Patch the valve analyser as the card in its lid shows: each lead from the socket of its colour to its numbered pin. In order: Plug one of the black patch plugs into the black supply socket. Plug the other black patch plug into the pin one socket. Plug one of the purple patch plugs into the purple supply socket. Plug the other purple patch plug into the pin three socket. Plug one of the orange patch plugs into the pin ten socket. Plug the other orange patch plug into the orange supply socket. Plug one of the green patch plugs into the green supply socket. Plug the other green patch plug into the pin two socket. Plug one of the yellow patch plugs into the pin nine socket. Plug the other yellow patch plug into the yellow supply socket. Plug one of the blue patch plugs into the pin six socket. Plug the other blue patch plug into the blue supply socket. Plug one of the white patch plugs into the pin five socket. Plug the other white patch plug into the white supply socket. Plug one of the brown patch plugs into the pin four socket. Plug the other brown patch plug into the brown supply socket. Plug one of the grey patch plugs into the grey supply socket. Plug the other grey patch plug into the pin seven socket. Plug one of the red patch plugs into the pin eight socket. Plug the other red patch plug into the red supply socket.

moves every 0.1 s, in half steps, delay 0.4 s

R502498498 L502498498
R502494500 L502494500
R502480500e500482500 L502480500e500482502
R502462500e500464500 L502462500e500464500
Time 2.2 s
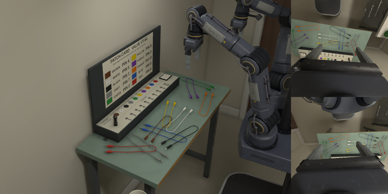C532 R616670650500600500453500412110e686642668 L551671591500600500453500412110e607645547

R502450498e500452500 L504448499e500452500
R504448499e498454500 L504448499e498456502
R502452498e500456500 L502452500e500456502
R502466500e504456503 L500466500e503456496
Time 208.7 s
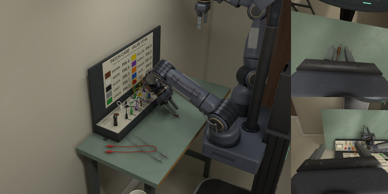C532 R578665698500600499457500410100e639630656 L542769637563571468455500411032e519681592

L500508498500500500476
hold
hold
hold
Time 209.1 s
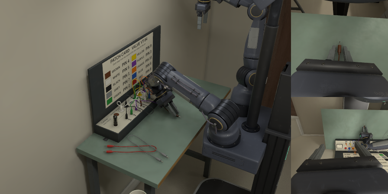C532 R578665699500600499457500410100e639630656 L542775637559570460444500417024e521687598

L500496498
L500482498503498505500
L500464498507498509500
L490434496511498516500
L475410494516496523500
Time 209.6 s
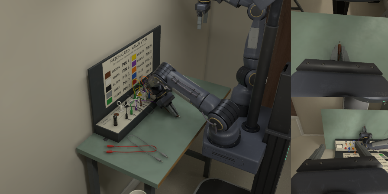C532 R578665699500600499457500410100e639630656 L542776637559570460444500417010e521688599

L451402489521494530500
L432408484522494534500
L420412482522494536500
L416416481522494536500
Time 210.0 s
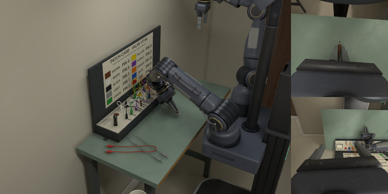C532 R578665699500600499457500410100e639630656 L541766637553577465445500417010e522679595

L408422480522494538500e523438429
L400434478521494540500e520450434
L390448477521494540500
L382462477521494540500
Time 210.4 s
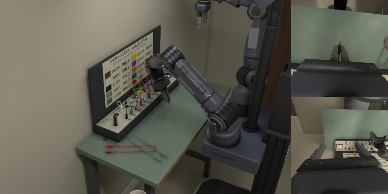C532 R578665698500600499457500410100e639630656 L527748634534592480449500414010e527659581

L375470474521494542500
L379478475521494542500
L377480474521494542500
L377480474521492540500
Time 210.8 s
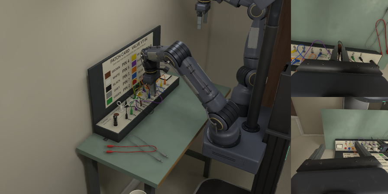C532 R578665698500600499457500410100e639629656 L505735630507600496452500412010e531648567

L377486474521492544500
L386500476520492546500
L418530482519494544500
L455560490516494537500
